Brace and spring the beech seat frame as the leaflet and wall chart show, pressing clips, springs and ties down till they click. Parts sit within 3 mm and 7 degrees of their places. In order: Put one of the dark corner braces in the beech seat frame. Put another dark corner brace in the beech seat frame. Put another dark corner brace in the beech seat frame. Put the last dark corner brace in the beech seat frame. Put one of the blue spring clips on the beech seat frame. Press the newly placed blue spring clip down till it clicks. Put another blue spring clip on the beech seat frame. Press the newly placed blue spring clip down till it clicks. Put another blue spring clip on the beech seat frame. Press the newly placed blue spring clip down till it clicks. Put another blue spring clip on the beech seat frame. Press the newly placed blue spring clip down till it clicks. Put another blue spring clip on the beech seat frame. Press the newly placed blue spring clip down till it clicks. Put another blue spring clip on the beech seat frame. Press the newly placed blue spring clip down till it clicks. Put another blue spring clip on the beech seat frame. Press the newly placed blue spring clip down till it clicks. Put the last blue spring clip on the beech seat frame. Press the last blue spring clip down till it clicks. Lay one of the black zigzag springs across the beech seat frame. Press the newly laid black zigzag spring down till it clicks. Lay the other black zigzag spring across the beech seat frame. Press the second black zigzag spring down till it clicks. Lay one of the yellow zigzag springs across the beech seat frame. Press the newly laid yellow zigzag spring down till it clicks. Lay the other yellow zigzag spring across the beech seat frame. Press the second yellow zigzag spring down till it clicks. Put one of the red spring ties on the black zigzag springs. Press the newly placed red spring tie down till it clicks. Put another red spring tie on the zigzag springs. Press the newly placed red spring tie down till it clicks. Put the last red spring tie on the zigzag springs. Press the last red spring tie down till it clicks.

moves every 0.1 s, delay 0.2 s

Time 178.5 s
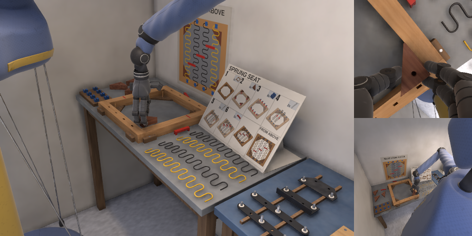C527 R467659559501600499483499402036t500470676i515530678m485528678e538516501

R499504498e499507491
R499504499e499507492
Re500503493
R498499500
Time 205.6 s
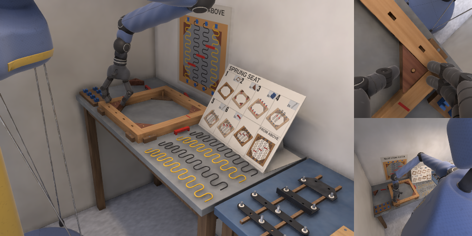C527 R429663616483598493404485523051t500463677i515536678m485537678e521536560

R500476512499506499500m500500499
R502480524500511499500m500498499
R503488540500517498500
R505496553499523497500e487499524
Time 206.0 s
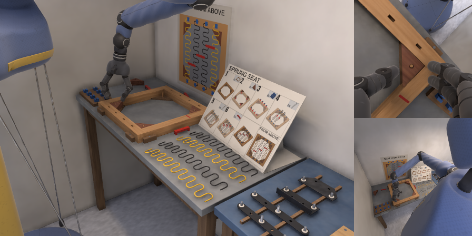C527 R429657618483598493405486527054t500462677i515537678m485540679e521532561

R506498561499527497500e485501526
R506498562500527498500e484505524
R506498562501528498500e483506524
R507498562501528498500e482506524
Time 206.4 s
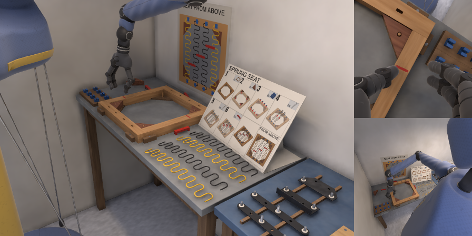C527 R432654639485599497418489556054t500461677i515537678m485538678e516531571

R507498562502528499500e480507525
R506499562502528499500
R506499562502528500500
R505500560502527500500
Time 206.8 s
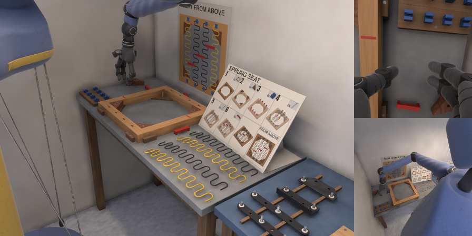C527 R436654670487599504452490587054t500461677i515537678m485538678e505535585

R505504550502522500500
R503510537502517500500e480509518
R502517521502510499500
R500518509502504499500
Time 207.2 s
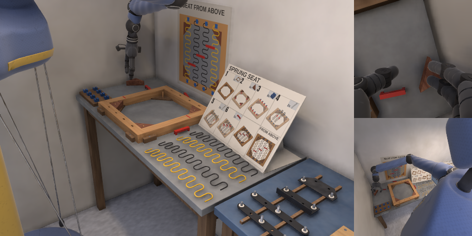C527 R439656694488599508486490598054t500461677i515537678m485538678e495539595

R500512501
hold
hold
R498500499
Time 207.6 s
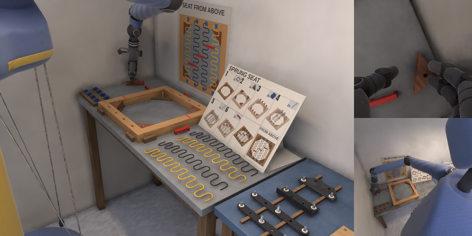C527 R440662698489599510492489599054t500461677i515537678m485538678e493542596

hold
hold
hold
hold
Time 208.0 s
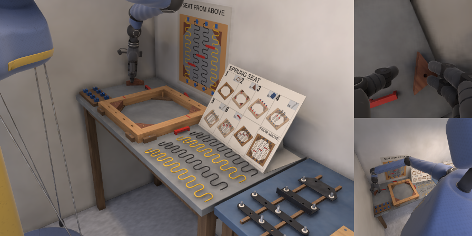C527 R440662698489599511492488599054t500461677i515537678m485538678e493542596

hold
R499504498500503500500
R499508497500505500500
R499509497500504500500
R499507499
R499504500
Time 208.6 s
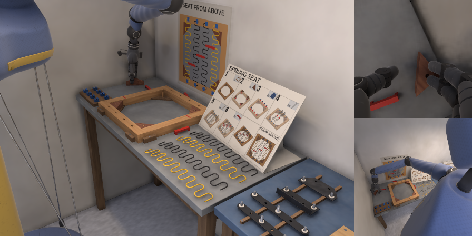C527 R440664697490599511496488599054t500461677i515537678m485538678e493544595

hold
hold
hold
R498500500
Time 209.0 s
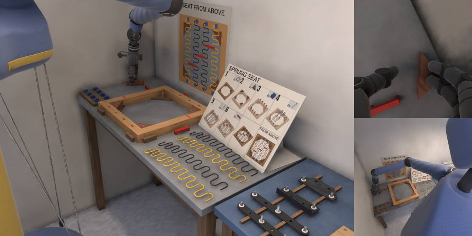C527 R440666697490599512497488599054t500461677i515537678m485538678e493545595

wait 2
R500501498
R502501494
R504501491
R505501491
R505502491m500497500
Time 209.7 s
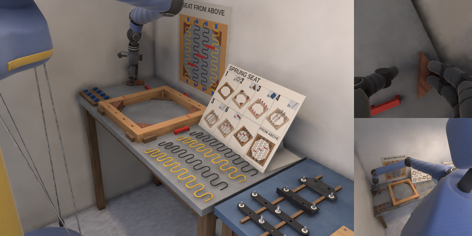C527 R440666696490599512497487599055t500461677i515537678m485539678e494545593

R505502490
R505502490m500496500
R505502490m500495500
R505503490m500494500
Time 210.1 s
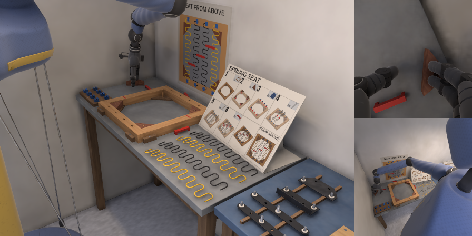C527 R443666693490599513497487599055t500461677i515537678m485540678e497545590

R505503490
R505503492
hold
hold
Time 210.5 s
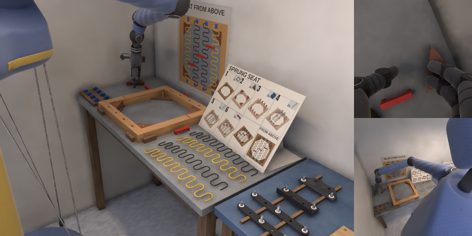C527 R445667689490599512497487599052t500461677i515537678m485534678e500546587

Rm500502501
hold
R499494499m500503501
R499487500m500503500
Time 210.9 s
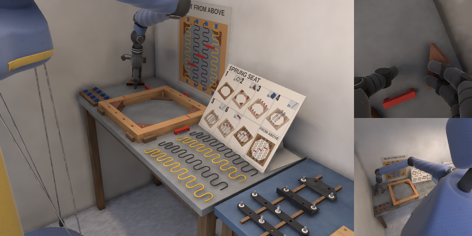C527 R446667688490599512497488599052t500461677i515537678m485535678e500546587

R500481504499500499500
R500481510497500497500
R500485518494500495500
R501494524492500494500
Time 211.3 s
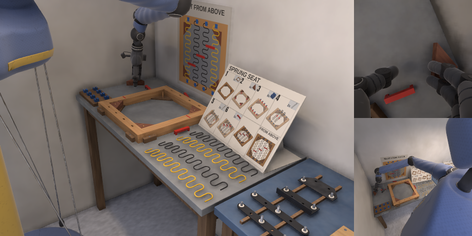C527 R446662689491599511497489599054t500461677i515537678m485537678e499542590

R501499523493500494500
R500501515495500495500
R500501507
hold
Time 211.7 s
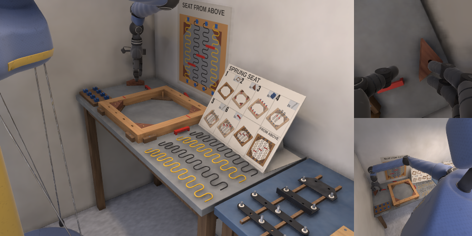C527 R447660699498600501497499600054t500461677i515537678m485538678e486539603

hold
hold
hold
hold
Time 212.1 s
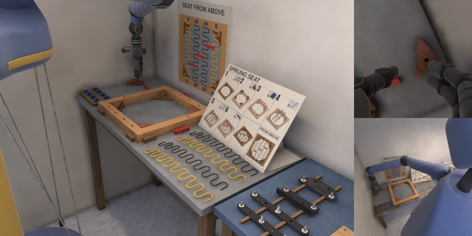C527 R448661699499600500497500600054t500461677i515537678m485538678e485539604

hold
R499499500
hold
R499499500
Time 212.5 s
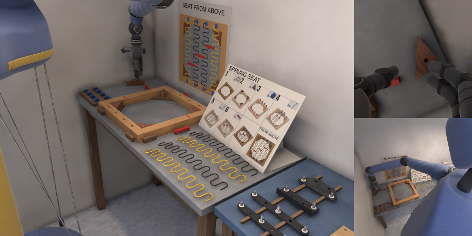C527 R448661700500600500497500600054t500461677i515537678m485538678e485539605

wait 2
R496493498501499501500
R492487496503499502500
R486489493506499505500e518500485
R481496490508498507500
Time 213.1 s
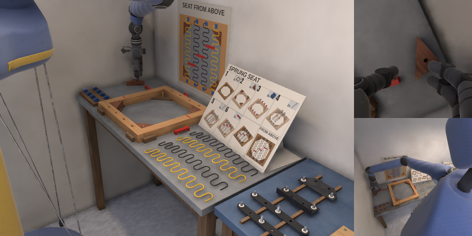C527 R447660700499600500496500600054t500461677i515537678m485538678e485539604

R484505492506498506500
R490509496504499504500
R494507499
hold
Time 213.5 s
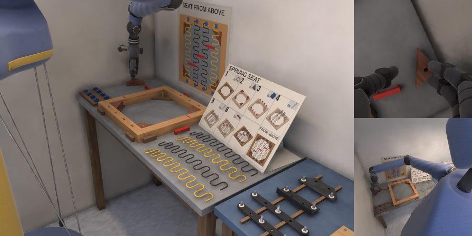C527 R440659697491599510494489599054t500461677i515537678m485538678e494542595

hold
hold
hold
hold
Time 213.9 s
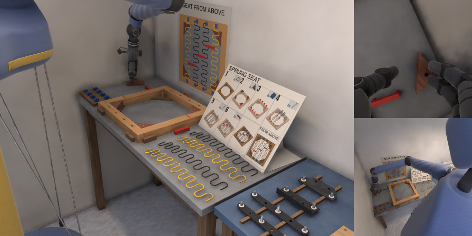C527 R440661697490599511494488599054t500461677i515537678m485538678e494542595

R499498499
hold
hold
hold
R499506500
